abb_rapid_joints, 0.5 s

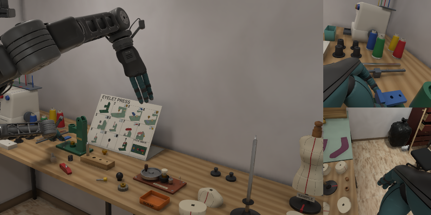R joints 122 11 -99 78 -85 97 -34, 578 12 526, 25 40 -88, 28 -90 -33, 96, tips 15 -12 123, 21 106 124, 4 106 125, -13 107 122. L joints -37 13 43 102 -22 -60 138, 148 749 55, 46 55 -70, 77 -64 0, 14, tips 16 -25 124, 15 -63 125, 7 -45 62, -10 -43 56. Torso joints 415. Base. Camera 543 -1082 784, 8 96 -28, 100 -8 3
T_ROB_R: MoveAbsJ [121.5,11.2,-98.6,78.1,-84.9,97.1,-33.9], vmax, fine, tool0;
T_ROB_R: g_MoveTo 96.0;
T_ROB_R: Set_thumb [14.9,-12.0,123.1];
T_ROB_R: Set_index [21.1,105.6,124.2];
T_ROB_R: Set_middle [3.9,106.3,125.3];
T_ROB_R: Set_ring [-12.6,106.7,121.6];
T_ROB_L: MoveAbsJ [-37.2,13.3,43.4,102.1,-21.8,-59.5,138.3], vmax, fine, tool0;
T_ROB_L: g_MoveTo 13.6;
T_ROB_L: Set_thumb [16.2,-25.4,123.9];
T_ROB_L: Set_index [15.2,-62.7,125.5];
T_ROB_L: Set_middle [6.8,-45.2,62.2];
T_ROB_L: Set_ring [-10.2,-43.1,55.7];
Set_torso [414.6];
Set_base [0.0,0.0,0.0];

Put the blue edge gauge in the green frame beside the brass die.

T_ROB_L: MoveAbsJ [-36.8,13.1,42.5,100.4,-24.1,-58.0,138.8], vmax, fine, tool0;
T_ROB_L: g_MoveTo 0.1;
T_ROB_L: Set_thumb [17.3,-43.4,119.9];
T_ROB_L: Set_index [17.9,-45.6,119.5];
T_ROB_L: Set_ring [-10.1,-42.3,56.4];
Set_base [0.1,0.0,0.0];
